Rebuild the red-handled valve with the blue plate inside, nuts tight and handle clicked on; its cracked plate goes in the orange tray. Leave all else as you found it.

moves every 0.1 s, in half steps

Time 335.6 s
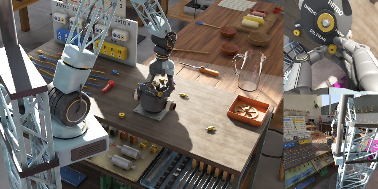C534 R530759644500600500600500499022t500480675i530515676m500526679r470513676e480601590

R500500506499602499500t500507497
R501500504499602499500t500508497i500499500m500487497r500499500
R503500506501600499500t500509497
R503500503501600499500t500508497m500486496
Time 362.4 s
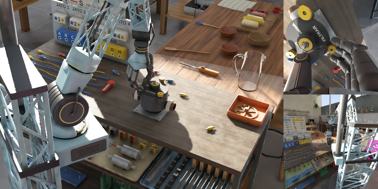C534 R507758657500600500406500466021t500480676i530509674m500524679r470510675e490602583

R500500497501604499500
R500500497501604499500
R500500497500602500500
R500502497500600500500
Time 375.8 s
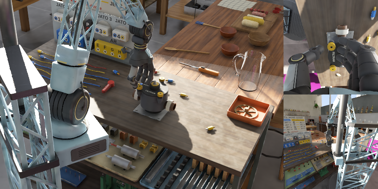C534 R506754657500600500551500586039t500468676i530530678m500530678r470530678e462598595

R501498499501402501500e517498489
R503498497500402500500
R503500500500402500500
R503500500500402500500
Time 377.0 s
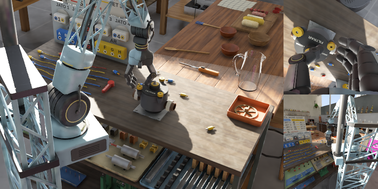C534 R507754657500600500400500503039t500468676i530530678m500530678r470530678e476598587

R500500503500404500500
R500500500500410500500e518504490
R500502500500424500500
R500512500500454500500
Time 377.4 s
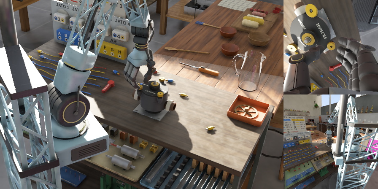C534 R507754657500600500417500444039t500468676i530530678m500530678r470530678e480599584

R500524500t500502500i500499500m500497500r500498500
R500526500501498501500t500505500i500495500m500494500r500495500
R500518500t500509500i500492500m500491500r500492500
Rt500507500i500490500m500494500r500494500
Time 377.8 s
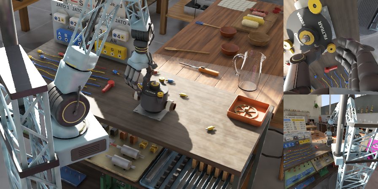C534 R507758658500600500422500437030t500472676i530526678m500525679r470526678e484601586

R500502500t500505500i500495500m500499500r500495500
Rt500505500i500495500m500500499r500495500
Rt500504498i500500499m500495498r500498499
Rt500511496i500496498m500491497r500496498
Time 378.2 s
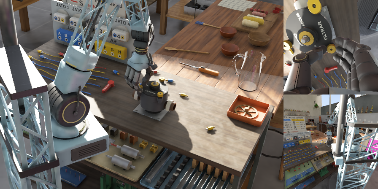C534 R507759658500600500422500437024t500477676i530520678m500525678r470520678e484601586

R499500499500520500500t500516493i500493497m500487496r500493497
R500500497500558500500t500516493m500487496
R500500497500586500500t500516494i500495499m500486497r500495499
R499500496500600500500m500485496
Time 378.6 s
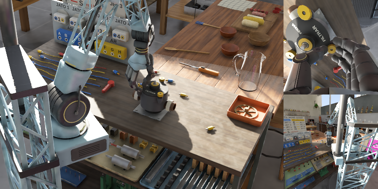C534 R507759657500600501406500466021t500480674i530513675m500525678r470514675e481600588

R499500496499602499500i500498500r500498500
R497500497499602499500t500515494i500498500m500483495
R497500497500602500500r500498500
R497500497500602500500e466496519
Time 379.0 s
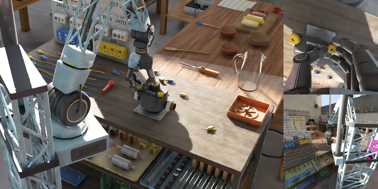C534 R508759657500600500407500536021t500480675i530511675m500525679r470512675e476600591

R496500499500602500500t500514495
R494500500499600499500t500513495i500501500r500501500
R496500499500600500500t500511496m500485496
R494502500500602500500i500502501m500486497r500502501
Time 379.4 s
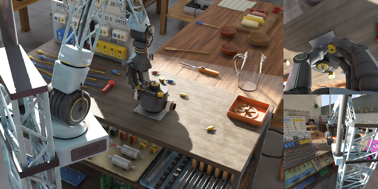C534 R507759657500600500452500588021t500480675i530511675m500525679r470512675e470599594

R494502500500602500500t500510497m500486496r500502501
R496502501500602500500
R496502501500600500500t500509497i500501500
R496502501500600500500t500508497i500502500m500489497r500502500
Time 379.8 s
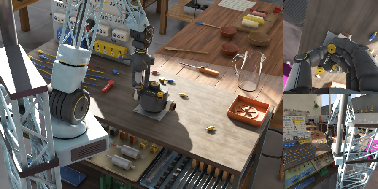C534 R506759657500600501522499598022t500479675i530513676m500524679r470513676e465599597

R496502501497600500500t500507497
R497502503499602501500t500507498i500502501e467506527
R496502504500602500500t500508497m500487496
R496502504500602500500t500511496i500499500m500486496r500499500
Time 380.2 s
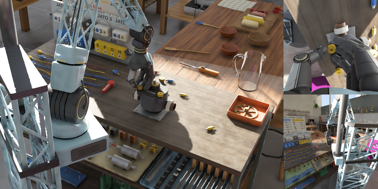C534 R506759657500600500580500560022t500479675i530515677m500524679r470515676e458600601

R497502503500600500500
R499502504500600500500
R499502504500602500500t500510497
R499502504500604500500t500509497m500487496
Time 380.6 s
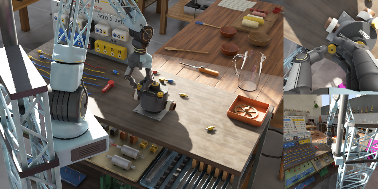C534 R506759657500600501600500493022t500480675i530514676m500525679r470514676e453601605

R500502503500606500500t500508497r500501500
R500502503500606500500t500507497i500501500m500488496
R503502503499606501500t500506498m500488497e461514535
R501502501499606501500t500505498r500501501
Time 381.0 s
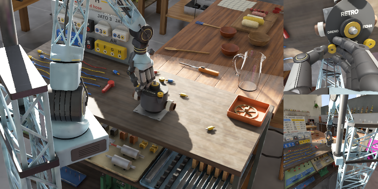C534 R506759658500600500569500428022t500480675i530514676m500525679r470515676e446603611

R501502501500600500500t500507497m500486496
R503502500500590500500t500508497m500485496r500499500
R501500501500570500500t500504499m500492498r500499500
R500502500500540500500t500501500m500499500
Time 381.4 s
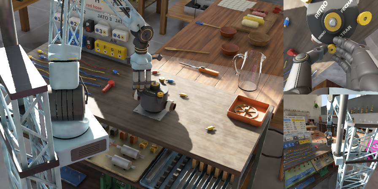C534 R507759658500600500513500401022t500480675i530515676m500525679r470515677e439606616

R500502500500516500500t500499500m500501500r500501500
Ri500501500m500501500r500502500
R500500500t500499500i500502500m500501500
Rt500499500m500501500r500502500
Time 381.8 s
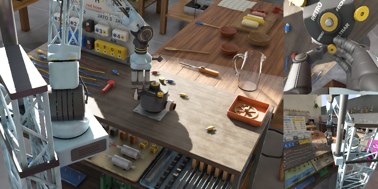C534 R507759658500600500506500400026t500478675i530516676m500528680r470516677e439606617

Rt500495500i500505500m500504500r500505500
Rt500489500i500511501m500506499r500511501
Ri500512501m500505499r500512501
Rt500493500i500510501m500501499
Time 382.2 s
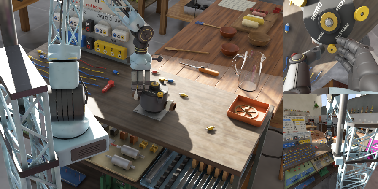C534 R507759658500600500506500400040t500470676i530526677m500533679r470526678e439606617

R500492500500480500500i500505501m500498499
R497480500500450500500r500502500
R499474499500420500500
R497480497500404500500i500501500
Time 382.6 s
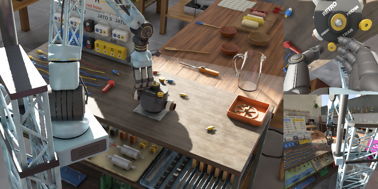C534 R506755658500600500544500410040t500468676i530530678m500531678r470529678e441603612

R499488499500396500500
R497494500500396500500
R499498499500396500500e526490478
R499500499500398500500
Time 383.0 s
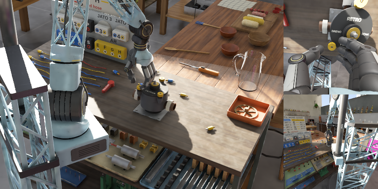C534 R506754658500600500593500463040t500468676i530530678m500531678r470530678e448600605

R499500496500398500500
R500500497500400500500
R500498497499402501500
R500500497499402501500
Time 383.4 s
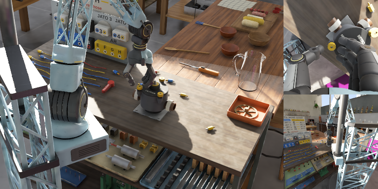C534 R506754658500600500595500532040t500468676i530530678m500531678r470530678e453599601

R501500496501402501500
R503500497501402501500
R501498499500404500500
R501500499500404500500
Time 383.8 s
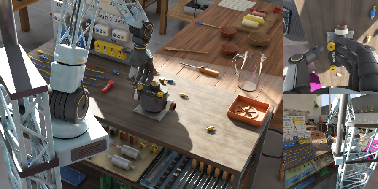C534 R506754657500600500553500585040t500468676i530530678m500531678r470530678e459598597

R503500497500402500500e519498487
R503500497499402501500
R501498499499402501500
R503500500500402500500
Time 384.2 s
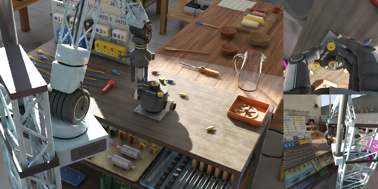C534 R506754657500600500486500599040t500468676i530530678m500531678r470530678e463598595

R504498499501402501500
R503500500500402500500
R501500501500402500500
R500500500500404500500
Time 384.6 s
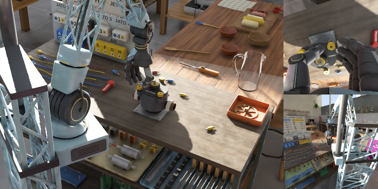C534 R507754657500600500426500567040t500468676i530530678m500531678r470530678e468598592

R501500501500404500500
R503500500500402500500e518502490
R501500501500402500500
R500498500500402500500
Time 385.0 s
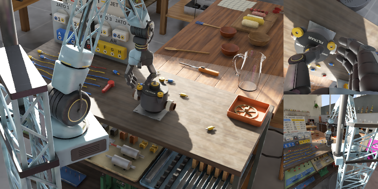C534 R507754657500600500400500505040t500468676i530530678m500531678r470530678e472598589

R500498500500402500500
R501500501499406501500
R500500503499414501500
R500506503500436500500
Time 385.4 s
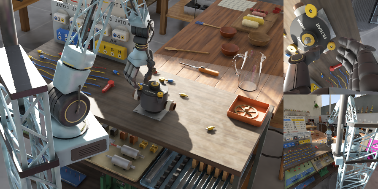C534 R507754658500600500417500444040t500468676i530530678m500531678r470530678e477599587

R499518499501466501500
R499526499t500503500i500497500m500497500r500498500
R500522500500500500500t500506500i500494500m500494500r500494500
R500512500t500509500i500491500m500491500r500491500
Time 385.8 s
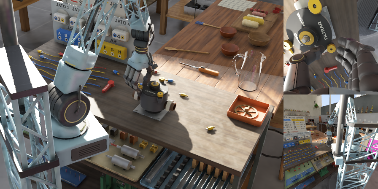C534 R507758658500600500422500437033t500471676i530527678m500527678r470526678e481600588

Rt500511500i500489500m500489500r500489500
R501502499t500504499i500498500m500498500r500499500
Rt500510496i500496498m500495498r500497498
Rt500517492i500494497m500490496r500494497
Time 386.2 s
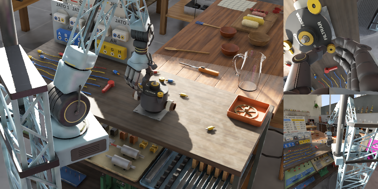C534 R507759657500600500422500437023t500477675i530520677m500524678r470520677e481600588

Rt500520492i500492497m500488496r500492497
Rt500520492i500492498m500485496r500491498
R499500499500504500500m500484495
R497500497500534500500i500496499m500482495r500496499
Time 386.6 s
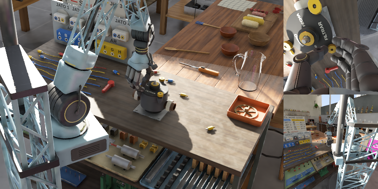C534 R507759658500600500420500440021t500481674i530511674m500525678r470511674e481600589

R499500496500570500500i500497499m500481494e473496515
R497500494500594500500t500518493r500498500
R496500496500602500500m500480494
R496500496500604500500i500499500
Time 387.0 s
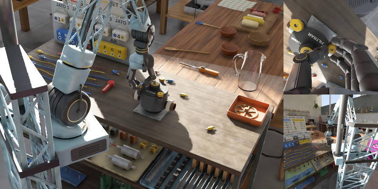C534 R508759657500600500400500500021t500481674i530509674m500525679r470509674e476600591

R496502496500604500500
R494502497499602499500
R496502499499602499500
R494502500500602500500t500518493i500499500m500478493r500499500
